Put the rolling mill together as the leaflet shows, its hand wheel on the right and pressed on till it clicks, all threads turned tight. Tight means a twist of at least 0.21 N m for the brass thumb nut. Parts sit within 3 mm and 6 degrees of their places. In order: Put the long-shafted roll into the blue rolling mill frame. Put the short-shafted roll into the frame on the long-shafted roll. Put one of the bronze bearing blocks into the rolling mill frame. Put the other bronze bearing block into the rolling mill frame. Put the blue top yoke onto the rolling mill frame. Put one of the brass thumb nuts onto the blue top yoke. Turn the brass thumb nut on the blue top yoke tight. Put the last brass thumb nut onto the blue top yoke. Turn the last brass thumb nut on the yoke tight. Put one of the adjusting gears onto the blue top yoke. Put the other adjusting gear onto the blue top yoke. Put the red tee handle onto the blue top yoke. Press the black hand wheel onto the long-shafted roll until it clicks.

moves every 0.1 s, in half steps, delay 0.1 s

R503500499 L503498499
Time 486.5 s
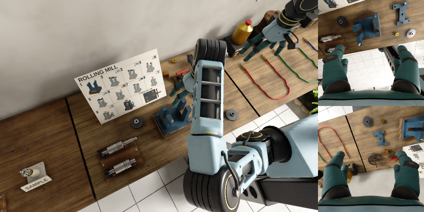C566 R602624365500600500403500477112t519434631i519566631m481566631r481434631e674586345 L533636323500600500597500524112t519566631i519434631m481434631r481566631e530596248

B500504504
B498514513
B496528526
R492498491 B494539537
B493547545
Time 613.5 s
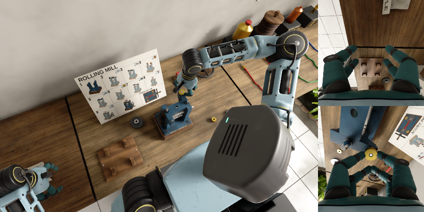C566 R535672350505600507424500565020t519482630i519518631m481505627r481496626e608604351 L402680251500600500456500590061t519539631i519461631m481461631r481539631e443656194

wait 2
R503498497500512500500
R505498497500522500500e497490495
R506498496500536500500
R506498494500544500500t500528486i499456469r500530477
R506498494500544500500
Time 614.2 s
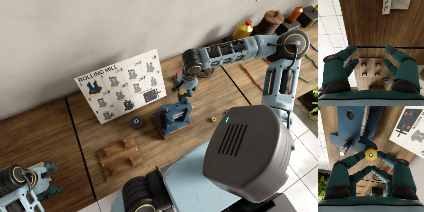C566 R536672349506600506435500576020t518482630i519518631m481505627r481496626e608603350 L402680251500600500456500590061t519539631i519461631m481461631r481539631e443656194

R506498494498540499500
hold
R502498494499514502500
R499498496i499458470m500471478r500529478
Ri499458470
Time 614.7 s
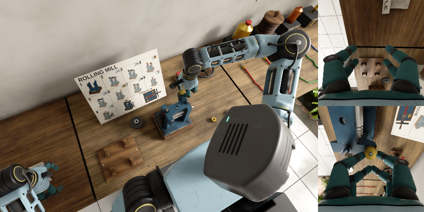C566 R537672349507600505450500586019t518482630i519517631m481505627r481496627e608602350 L403680251500600500456500590061t519539631i519461631m481461631r481539631e443656194

Rt501527487i499458471m500471479
Ri499458471
Rt501515495i499476489m500484491r500516491
Rt500501500i500501500m500500499r500499500
Rt500498500i500502500m500502500r500498500
Rt500496500i500504500m500504500r500496500
Rt500494500i500505500m500511502r500488502
Rt501493500i500506500m500513503r500486503
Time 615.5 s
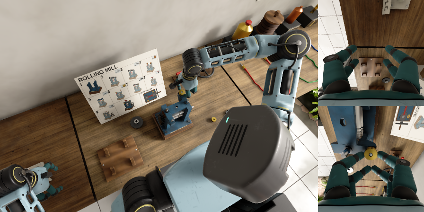C566 R536671348507600505450500587029t518477630i519522631m481510628r481490628e608602350 L402680251500600500456500590061t519539631i519461631m481461631r481539631e443656194

Rt501496500i500503500m500513503r500487503
Rt501500500m500509502r500491502
R503500497m500506501r500494501
R497500495497500501500
R492502493496500505500t500501501
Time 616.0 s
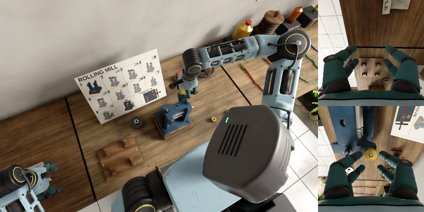C566 R536672348507600504450500587034t519474630i519525631m481524631r481476631e608602350 L402680251500600500456500590061t519539631i519461631m481461631r481539631e443656194

R485502489494500511500
R485502489494500513500
R487502489494500511500
R492502493496476507500
R496500494497432503500e501510504
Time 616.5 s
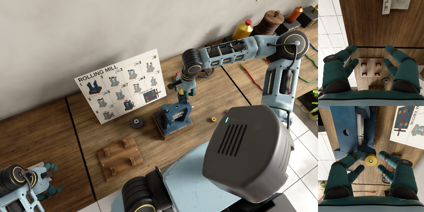C566 R533672346500600500448500585034t519475631i519525631m481524631r481476631e608604351 L402680251500600500456500590061t519539631i519461631m481461631r481539631e443656194

R499500497499390502500
R503500499499364502500
R503500499500354500500e503522511
R504500499500352500500
R504498501502376501500
